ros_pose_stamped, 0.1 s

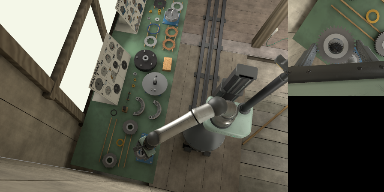R 436 -479 969, 26 -26 -93, -71 -71 0, 88. Base. Camera 591 -402 2363, -34 -10 -93, -25 97 -2
pose: {position: {x: 0.4359, y: -0.4794, z: 0.9694}, orientation: {x: 0.907, y: -0.377, z: 0.173, w: 0.070}}
gripper: {position: 0.0883}
base: {forward: 0.0000, left: 0.0000, turn_left: 0.000}

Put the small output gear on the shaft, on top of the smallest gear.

pose: {position: {x: 0.3910, y: -0.4670, z: 0.9755}, orientation: {x: 0.906, y: -0.380, z: 0.172, w: 0.070}}
gripper: {position: 0.0783}
base: {forward: 0.0000, left: 0.0001, turn_left: 0.000}
